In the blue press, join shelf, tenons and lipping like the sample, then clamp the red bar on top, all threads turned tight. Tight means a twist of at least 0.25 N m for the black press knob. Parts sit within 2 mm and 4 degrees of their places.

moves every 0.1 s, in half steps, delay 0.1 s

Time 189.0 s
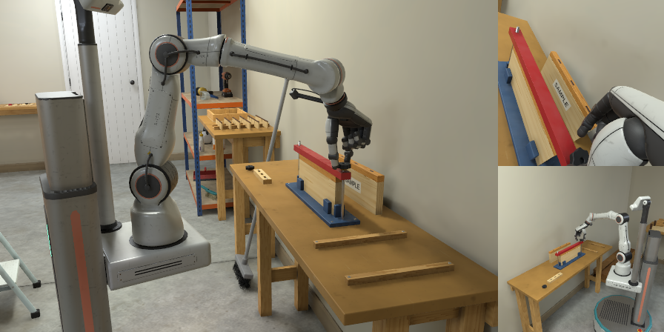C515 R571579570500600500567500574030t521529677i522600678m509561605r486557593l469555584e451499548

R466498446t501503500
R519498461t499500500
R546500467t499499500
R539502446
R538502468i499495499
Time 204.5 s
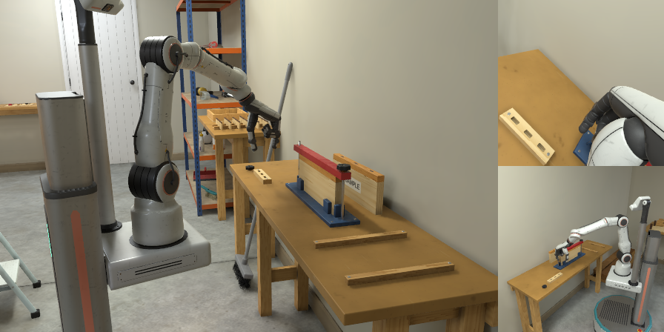C515 R516588674500600499592501539041t521524677i521610678m509562605r486557594l470555585e441499565

R465524598502510500500
R467526595502508500500
R469526595502508500500
R469526597502510500500
R471530599504508499500
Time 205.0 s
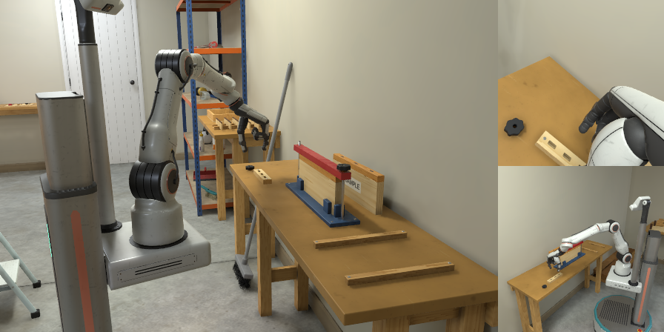C515 R506595702500600499596500529041t521524677i521610678m509562605r486557594l470555585e446508589

R475532596504506499500
R481538596502506502500
R488544586502506500500
R496550557502504500500
R502548530504504499500
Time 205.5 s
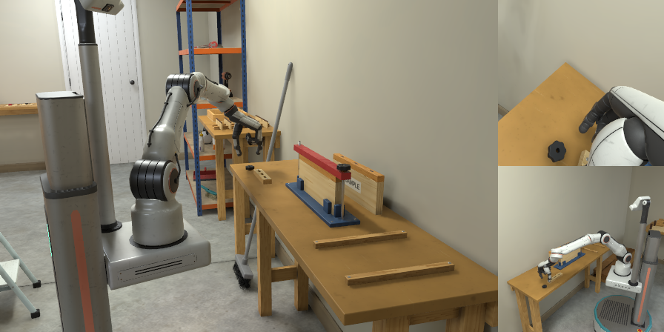C515 R500607728500600499597501523041t521524677i521610678m509562605r486557594l470555585e448527614

R505526509504502499500
hold
hold
hold
hold
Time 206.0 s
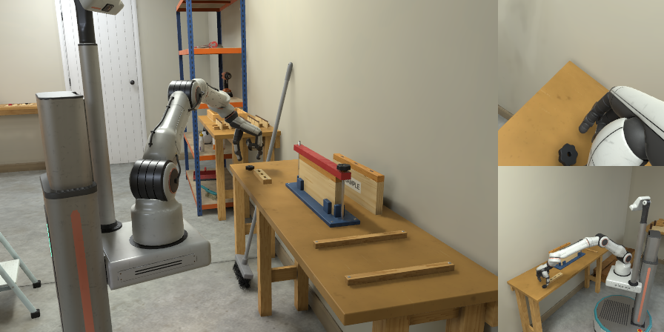C515 R501612731500600500598500521041t521524677i521610678m509562605r486557594l470555585e448532618

hold
R499498496
hold
R499498496
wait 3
R499512496t500508500i500495500
R499528494
R499536494t500507500i500495500
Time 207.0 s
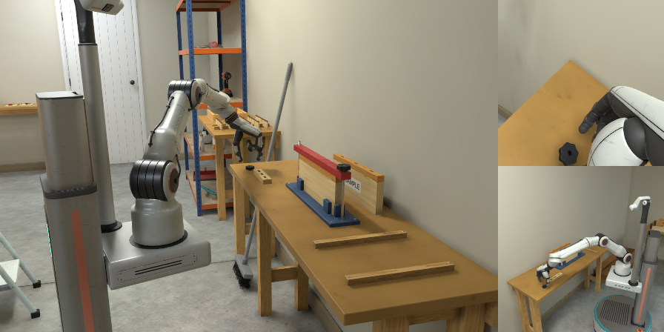C515 R501614730500600500598500521036t521528677i521607678m509562605r486557594l470555585e448532618

R499534494t500506500i500494500
R499526496t500505500
R499514496t500505500i500494500
R500504498t500505500i500494500
Rt500505500i500494500
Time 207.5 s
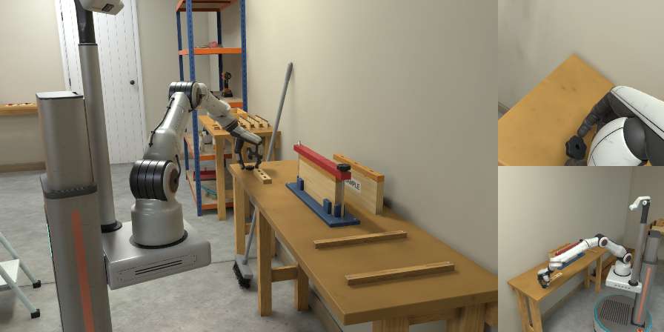C515 R501622729500600500598500521023t521537677i522600678m509562605r486557594l470555585e448533619

Rt500505500i500494500
Rt500505500i500494500
Rt500504499i500496499
Rt501509497i501491497m500500497r500501497l500501497
Rt501515496i502486496m500499495r500500496l501500496
Rt501515496i502485496m500500495r500500496l501501496
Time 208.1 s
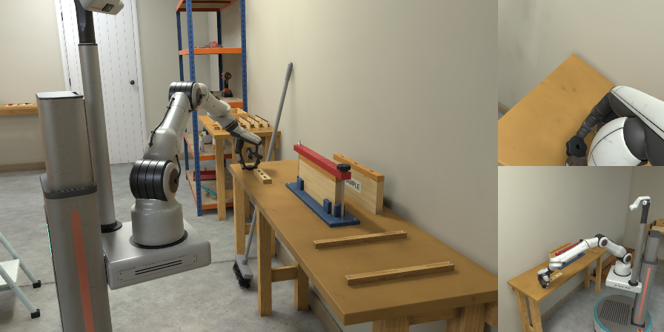C515 R501622730500600500598500521017t521540677i522595678m509562604r486557592l470556583e448533619

R499494496t501515496m500500495r500500496l501501496
R499480496m500500496r500500496
R505462491m500500496r500501496l501501497
R519448473m500500496r500501496l500501497
R534440451m500500496r500501496l500501497
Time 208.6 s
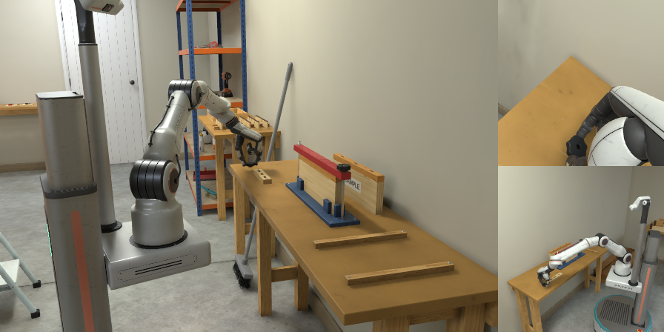C515 R502617728500600500598500521016t521541676i522595678m509562596r486557586l470557577e448532618

R544438435m500500496r500501496l500501497
R548438427m500500496r499501497l500501497
R548442425
R552442422m500502498r499502498l500501498
R552444422
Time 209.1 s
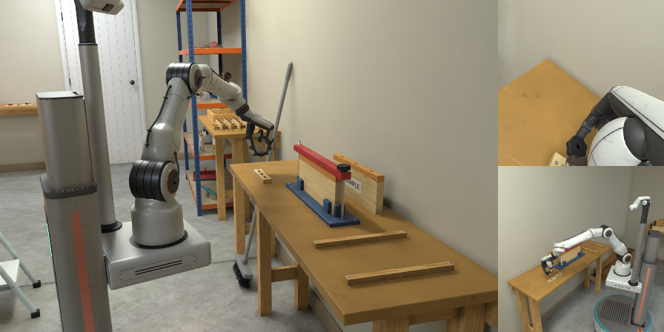C515 R515601710500600501598500522016t521541676i522595678m509562591r486559581l469559573e451518603

R550446424
R552444424
R552446424
R554446422
R552446422
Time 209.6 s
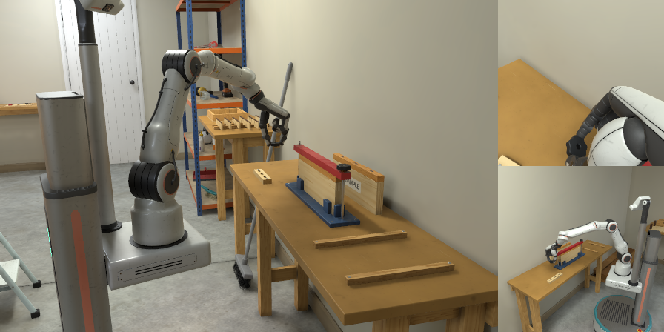C515 R530586689500600501598500522017t521541676i522595678m509564590r485560580l469560572e452508587

R552446422
R552448422
R554450422
R550458424
R540480440
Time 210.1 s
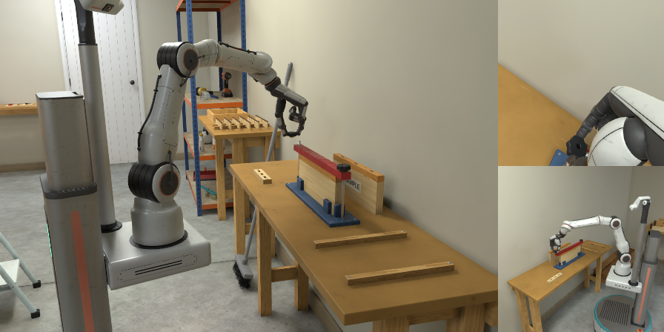C515 R545572668500600501598500522017t521541676i522595678m509564590r485560580l469560572e451503574

R527502460
R511506480
R501500492
R498498498
hold
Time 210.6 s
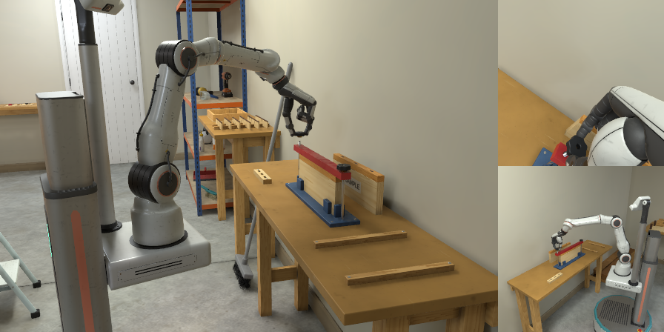C515 R550572661500600501598500522017t521541676i522595678m509564590r485560580l469560572e451502570

hold
hold
R498504498
R497510496
R497512496
R500508498
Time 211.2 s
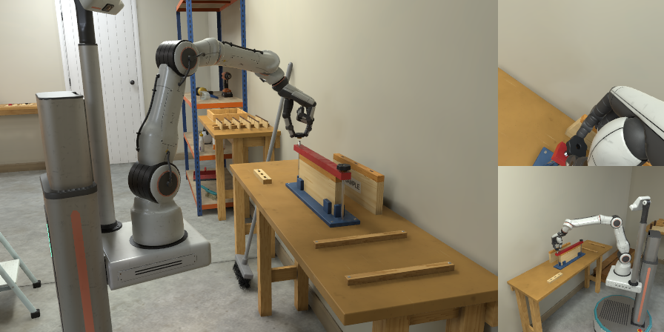C515 R550574661500600500598500522017t521541676i522595678m509564590r485560580l469560572e451502570

R500506498
R498506498
R497506496
R499506496
hold
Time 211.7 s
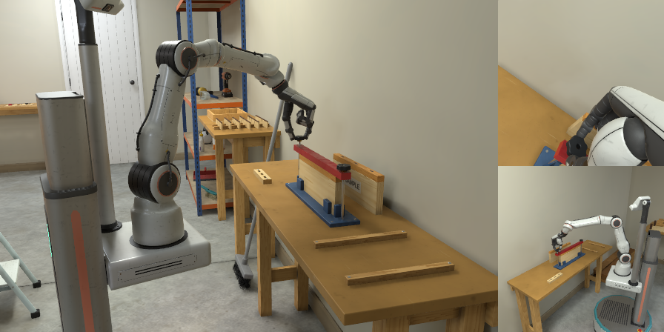C515 R550576661500600500598500521017t521541676i522595678m509564590r485560580l469560572e451502571

hold
hold
R498504498
R498510498
R500510498
